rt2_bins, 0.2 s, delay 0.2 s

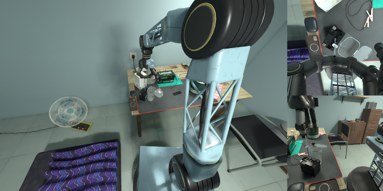R 667 210 996, -1 1 -100, 9 -100 -1, 0, tips 0 -12 158, 30 95 176, 0 7 160, -30 95 176. Base. Head 2 48. Camera 19 206 1496, 67 2 -74, 3 -100 0

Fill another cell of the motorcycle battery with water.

0 128 127 123 128 128 128 255 128 128 128 128 128 128 128 128 128 128 128 128 128 128 128 128 128
